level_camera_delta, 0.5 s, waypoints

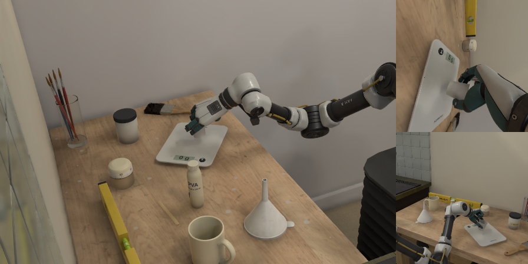R -69 837 1399, -45 71 55, -77 0 -63, 46, tips 15 15 124, 24 75 126, 6 77 125, -10 40 64, -21 39 58. Camera 920, -4 52 85, 100 8 0

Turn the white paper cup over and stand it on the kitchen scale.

R486526524519504515497t500503500i500499500m500499500r500500500l500500501
